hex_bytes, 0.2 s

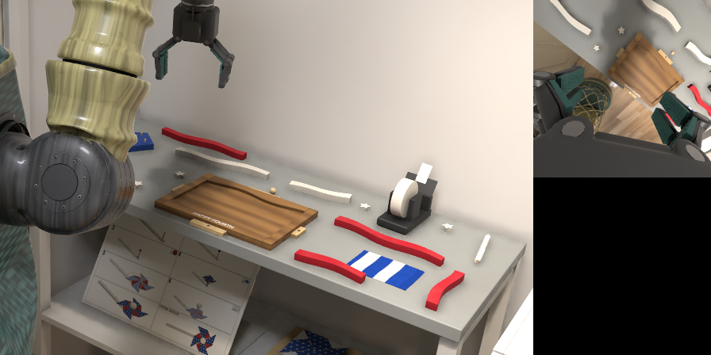R -97 517 1613, 0 100 0, 99 0 -13, 112. Camera 782, 4 40 91, 100 -10 0

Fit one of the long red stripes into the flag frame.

8028048048008008005BA
